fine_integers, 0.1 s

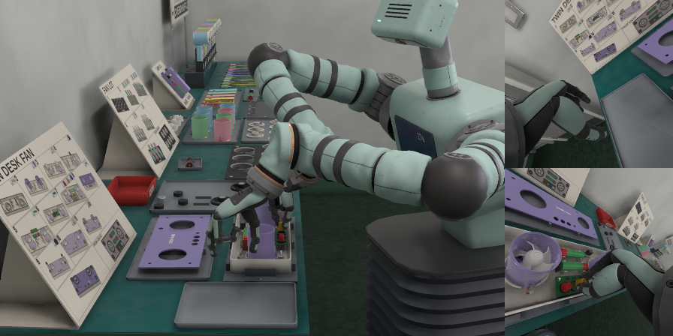R 414 -51 65, 0 -1 -100, 50 -87 0, 2, tips 14 28 105, 13 48 106, 6 36 56. L 569 220 132, 0 0 -100, -100 0 0, 36, tips 13 -6 104, 13 -73 105, 5 -36 62. Base. Camera 781 1331 618, -21 -93 -29, -98 22 -1
41446,-5140,6453,30314,8048,-28,193,1368,2786,10471,1329,4828,10555,584,3649,5597,56943,21969,13199,22184,-22226,-18,3606,1294,-598,10418,1315,-7292,10493,518,-3637,6236,0,0,0

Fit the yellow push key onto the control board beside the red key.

41443,-5077,6020,30341,8103,17,0,1464,3413,10319,1422,4186,10356,579,3645,5580,56934,21978,13201,22183,-22229,-21,3625,1298,-584,10417,1317,-7312,10493,512,-3658,6159,6,-1,3
